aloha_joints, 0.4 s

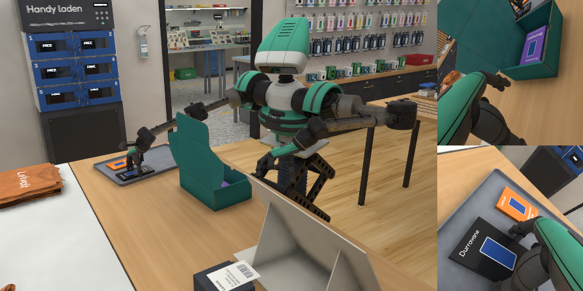R joints 76 28 -64 51 29 -101 107, 640 -367 18, 1 -2 -100, -4 -100 2, 82, tips 15 -1 124, 23 101 126, 6 91 125, -10 40 65, -21 39 59. L joints 61 98 -52 125 113 -47 -39, 429 279 150, 18 -3 -98, -52 84 -12, 96, tips 15 12 123, 23 -106 124, 6 -106 125, -10 -40 66, -21 -39 60. Torso joints 223. Base. Camera 1337 1035 706, -61 -71 -35, -76 65 -2
[1.057, 1.702, -0.903, 2.185, 1.973, -0.816, -0.681, 1.00, 0.015, 0.012, 0.123, 0.023, -0.106, 0.124, 0.006, -0.106, 0.125, -0.010, -0.040, 0.066, -0.021, -0.039, 0.060, 1.333, 0.494, -1.118, 0.889, 0.510, -1.762, 1.876, 0.86, 0.015, -0.001, 0.124, 0.023, 0.101, 0.126, 0.006, 0.091, 0.125, -0.010, 0.040, 0.065, -0.021, 0.039, 0.059, 0.223, 0.000, 0.000, 0.000]

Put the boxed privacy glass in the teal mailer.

[1.058, 1.706, -0.904, 2.187, 1.976, -0.814, -0.684, 1.00, 0.015, 0.012, 0.123, 0.023, -0.106, 0.124, 0.005, -0.106, 0.125, -0.010, -0.040, 0.066, -0.021, -0.039, 0.060, 1.349, 0.507, -1.112, 0.920, 0.507, -1.800, 1.868, 0.62, 0.017, 0.035, 0.121, 0.022, 0.085, 0.129, 0.006, 0.072, 0.122, -0.010, 0.040, 0.060, -0.020, 0.039, 0.054, 0.223, 0.000, 0.000, 0.000]
